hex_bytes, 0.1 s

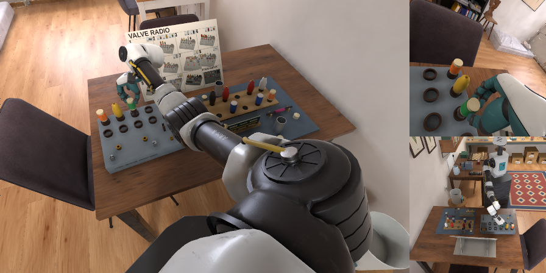R -283 572 593, -5 99 -10, -96 -2 28, 19, tips 16 27 124, 24 65 126, 6 58 123, -10 43 56, -22 42 50. Base. Head -49 53. Camera 698, 2 81 59, 100 -2 0

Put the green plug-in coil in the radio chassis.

7FE7FE817800800800F45800800800800800800800800800800800800800800800800800800800800
